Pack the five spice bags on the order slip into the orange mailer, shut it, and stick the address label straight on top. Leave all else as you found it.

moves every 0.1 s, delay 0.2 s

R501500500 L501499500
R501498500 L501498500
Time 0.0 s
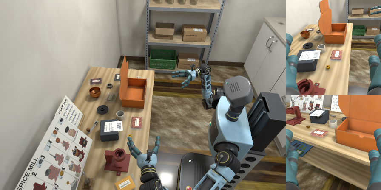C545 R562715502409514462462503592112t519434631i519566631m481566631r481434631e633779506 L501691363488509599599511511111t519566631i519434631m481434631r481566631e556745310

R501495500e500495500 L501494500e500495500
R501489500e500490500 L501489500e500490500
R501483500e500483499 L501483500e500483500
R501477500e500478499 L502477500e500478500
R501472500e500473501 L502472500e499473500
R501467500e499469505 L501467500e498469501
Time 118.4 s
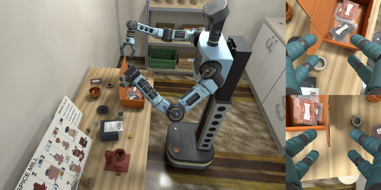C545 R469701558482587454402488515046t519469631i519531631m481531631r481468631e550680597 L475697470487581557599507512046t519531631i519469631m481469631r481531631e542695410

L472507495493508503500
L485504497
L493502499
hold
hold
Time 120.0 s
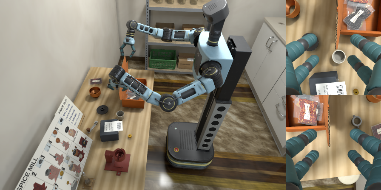C545 R469701558482587454402488515046t519469631i519531631m481531631r481469631e550680597 L461701468491587549599512498046t519531631i519469631m481469631r481531631e533684419

R501522489t500505500i500494500m500495500r500505500 L501522515t500495500i500505500m500505500r500495500
R501525487t500505500i500494500m500495500r500505500 L502525516t500495500i500505500m500505500r500495500
R501525487t500505500i500494500m500495500r500505500 L502525515t500495500i500505500m500505500r500495500
R501521489t500505500i500494500m500495500r500505500 L503521512500500500500t500495500i500505500m500505500r500495500
R501516491t500505500i500494500m500495500r500505500 L502517509t500495500i500505500m500505500r500495500
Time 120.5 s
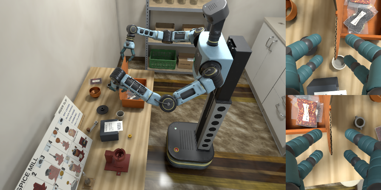C545 R469709555482587454402488516030t519478631i519523631m481524631r481476631e551684596 L461709473491586549599512497031t519523631i519476631m481476631r481524631e534688421

R501509494t500505500i500494500m500495500r500505500 L502510505t500495500i500505500m500505500r500495500
Rt500505500i500494500m500495500r500505500 Lt500495500i500505500m500505500r500495500
Rt500505500i500494500m500495500r500505500 L502501501t500495500i500505500m500505500r500495500
Rt500505500i500494500m500495500r500505500 Lt500495500i500505500m500505500r500495500
Rt500505500i500494500m500495500r500505500 Lt500495500i500505500m500505500r500495500
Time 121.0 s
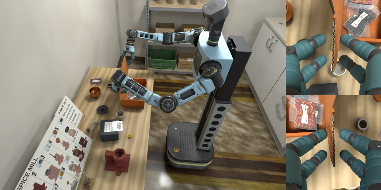C545 R469714552482587454402488516014t519485631i519515631m481517631r481483631e551687595 L461714476491587549599512497017t519516631i519483631m481483631r481517631e535690422

Rt500505500i500494500m500495500r500505500 Lt500495500i500505500m500505500r500495500
Rt500505500i500494500m500495500r500505500 Lt500495500i500505500m500505500r500495500
Rt500505500i500495500m500495500r500505500 Lt500495500i500505500m500505500r500495500
Rt500500499i500499500m500495500r500505500 Lt500495500i500505500m500505500r500495500
Rt500499499m500495500r500505500 Lt500499500i500505500m500502500r500495500
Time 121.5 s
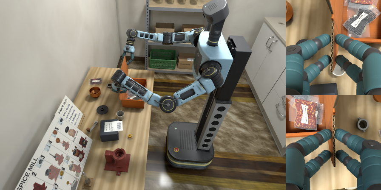C545 R469714552482587454402488516000t519491631i519508632m481510631r481489631e551687595 L462714476491587549599512497003t519509631i519490631m481490631r481510631e535691422

Rt500504498i500493497m500496498r500503498 Lt500496498i500505498m500505498r500495498
R501500500500501500500t500510496i500485493m500488494r500511494 L501500500500499500500t500490495i500513493m500514493r500487493
R503500499500504499500t500515494i500477488m500481489r500519489 L503500500500496499500t500485492i500521488m500521488r500480488
R505500499499509498500t500516493i500476486m500479488r500522488 L505499500500492498500t500485492i500521488m500522488r500480488
R507499498499514497500i500476486m500479488 L507499500500487496500m500521488
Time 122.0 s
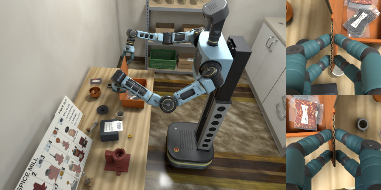C545 R469714552482587454402488516000t519493631i519507632m481507631r481492631e551687595 L461714476491587549599512498000t519507631i519492631m481492631r481507631e535691422

R508499498499517496500r500520489e506502507 L508499500500483495500
R509499497499519495500 L509499501501481495500
R509499497498520495500 L509499501501480495500
R509499496498520495500 L510499502501480495500
R509499496497520495500 L510499502502479495500
